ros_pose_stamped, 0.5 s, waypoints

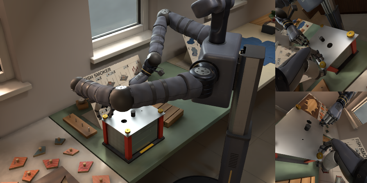R 409 41 183, 0 -1 -100, 67 74 -1, 32, tips 14 23 125, 24 70 125, 6 71 125, -10 41 62, -22 40 56. L 504 241 183, 0 1 -100, 65 76 0, 33, tips 15 -23 124, 24 -71 126, 6 -71 126, -10 -41 62, -21 -39 57. Base. Camera -75 1307 1062, 30 -79 -53, -94 -35 -1
right_pose: {position: {x: 0.4086, y: 0.0409, z: 0.1830}, orientation: {x: 0.360, y: 0.933, z: -0.005, w: 0.001}}
right_gripper: {position: 0.0323}
right_thumb: {thumb_x: 0.0144, thumb_y: 0.0229, thumb_z: 0.1246}
right_index: {index_x: 0.0238, index_y: 0.0699, index_z: 0.1254}
right_middle: {middle_x: 0.0059, middle_y: 0.0706, middle_z: 0.1255}
right_ring: {ring_x: -0.0099, ring_y: 0.0408, ring_z: 0.0618}
right_little: {little_x: -0.0218, little_y: 0.0396, little_z: 0.0557}
left_pose: {position: {x: 0.5035, y: 0.2413, z: 0.1835}, orientation: {x: -0.344, y: -0.939, z: -0.003, w: 0.004}}
left_gripper: {position: 0.0331}
left_thumb: {thumb_x: 0.0151, thumb_y: -0.0228, thumb_z: 0.1242}
left_index: {index_x: 0.0236, index_y: -0.0706, index_z: 0.1255}
left_middle: {middle_x: 0.0062, middle_y: -0.0712, middle_z: 0.1256}
left_ring: {ring_x: -0.0096, ring_y: -0.0408, ring_z: 0.0615}
left_little: {little_x: -0.0214, little_y: -0.0393, little_z: 0.0570}
base: {forward: 0.0000, left: 0.0000, turn_left: 0.000}

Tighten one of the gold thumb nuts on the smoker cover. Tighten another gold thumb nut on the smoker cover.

right_pose: {position: {x: 0.4097, y: 0.0414, z: 0.1838}, orientation: {x: 0.069, y: 0.998, z: 0.000, w: -0.001}}
right_gripper: {position: 0.0326}
right_thumb: {thumb_x: 0.0153, thumb_y: 0.0232, thumb_z: 0.1247}
right_middle: {middle_x: 0.0059, middle_y: 0.0708, middle_z: 0.1255}
right_ring: {ring_x: -0.0099, ring_y: 0.0406, ring_z: 0.0654}
right_little: {little_x: -0.0208, little_y: 0.0386, little_z: 0.0597}
left_pose: {position: {x: 0.5030, y: 0.2423, z: 0.1833}, orientation: {x: -0.051, y: -0.999, z: 0.000, w: 0.002}}
left_gripper: {position: 0.0330}
left_thumb: {thumb_x: 0.0152, thumb_y: -0.0224, thumb_z: 0.1242}
left_index: {index_x: 0.0230, index_y: -0.0710, index_z: 0.1255}
left_middle: {middle_x: 0.0061, middle_y: -0.0710, middle_z: 0.1256}
left_ring: {ring_x: -0.0097, ring_y: -0.0406, ring_z: 0.0650}
left_little: {little_x: -0.0214, little_y: -0.0393, little_z: 0.0590}
base: {forward: 0.0001, left: 0.0000, turn_left: 0.000}
